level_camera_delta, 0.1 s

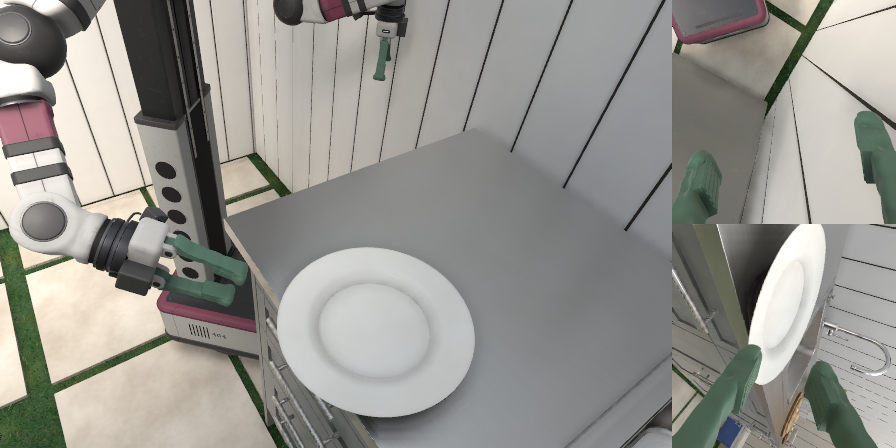R -105 468 364, 92 40 -3, 40 -92 -1, 35. L 155 530 1129, 0 100 0, 20 0 98, 100. Camera 568, 5 70 71, 100 -7 0

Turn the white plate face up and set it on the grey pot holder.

R497490500499500499540 L501500500
